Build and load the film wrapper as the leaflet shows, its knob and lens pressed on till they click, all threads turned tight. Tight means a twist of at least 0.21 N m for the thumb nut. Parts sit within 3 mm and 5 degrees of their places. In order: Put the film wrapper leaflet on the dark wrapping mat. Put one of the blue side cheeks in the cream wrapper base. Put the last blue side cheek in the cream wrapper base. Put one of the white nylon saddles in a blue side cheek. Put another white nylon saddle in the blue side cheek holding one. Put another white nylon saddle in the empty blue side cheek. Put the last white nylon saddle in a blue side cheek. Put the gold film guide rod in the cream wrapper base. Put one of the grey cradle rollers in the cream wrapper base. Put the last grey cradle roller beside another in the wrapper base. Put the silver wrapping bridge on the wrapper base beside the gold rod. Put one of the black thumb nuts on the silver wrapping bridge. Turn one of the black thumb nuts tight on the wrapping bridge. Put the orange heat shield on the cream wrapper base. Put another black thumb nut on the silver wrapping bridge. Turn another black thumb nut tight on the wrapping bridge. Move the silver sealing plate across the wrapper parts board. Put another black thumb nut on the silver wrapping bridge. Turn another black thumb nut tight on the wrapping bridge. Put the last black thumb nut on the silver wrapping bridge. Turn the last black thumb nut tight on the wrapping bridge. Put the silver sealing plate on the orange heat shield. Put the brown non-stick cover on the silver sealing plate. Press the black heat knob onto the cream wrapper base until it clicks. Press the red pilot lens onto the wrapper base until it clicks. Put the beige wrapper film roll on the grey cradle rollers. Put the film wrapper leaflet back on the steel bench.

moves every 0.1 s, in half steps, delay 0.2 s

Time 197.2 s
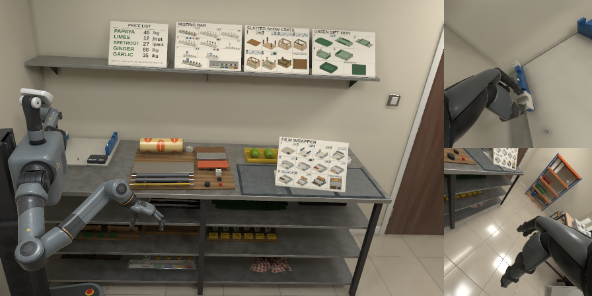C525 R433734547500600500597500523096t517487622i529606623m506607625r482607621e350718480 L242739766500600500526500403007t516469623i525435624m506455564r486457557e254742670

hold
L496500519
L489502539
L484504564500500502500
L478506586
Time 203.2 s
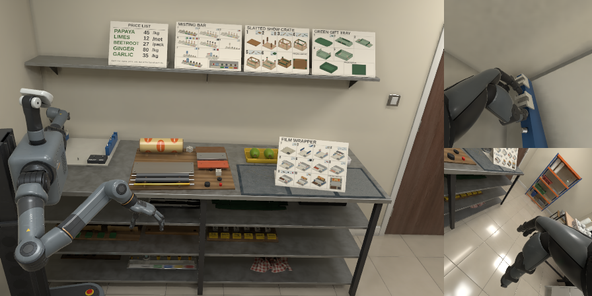C525 R433734547500600500597500523096t517487622i529606623m506607625r482607621e350718480 L231758813498600502531502405022t517481623i526427625m506457572r487460564e262720704

Lt500501500
hold
L500494500m500500501
L500478500t500499500
L509456496t500498500
L524440489500504500500t500497500
L551444478500508500500
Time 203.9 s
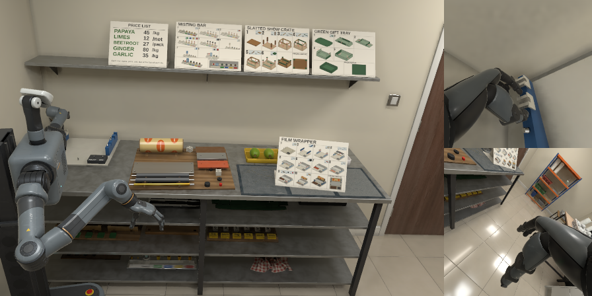C525 R433734547500600500597500523096t517487622i529606623m506607625r482607621e350718480 L231755813499600502531502405022t517481624i526429625m506457575r487460567e261719704

L585464465500514500500
L606486457498518498500
L614496456498518498500
L615498453498520498500
L617498453498520498500e509534474
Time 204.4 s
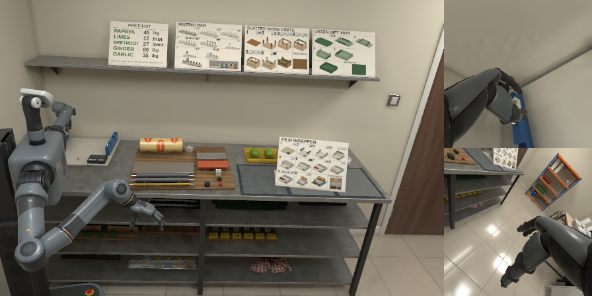C525 R433734547500600500597500523096t517487622i529606623m506607625r482607621e350718480 L250745805499600502521503402020t517479624i526429625m506457575r487460567e260727697

L617496453498520498500
L615498451496520499500
L617498453496520499500
L618498455498518498500
L617498453498518498500
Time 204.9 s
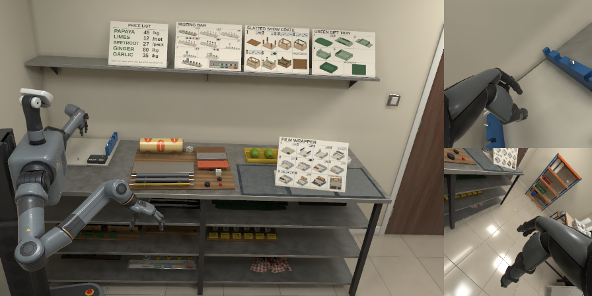C525 R433734547500600500597500523096t517487622i529606623m506607625r482607621e350718480 L281744792499600502503502400020t517479624i526429625m506457575r487460567e264737690

L615498453498520498500
L613498454498520498500
L609498454498518498500
L596498461498516498500
L581498468498514498500
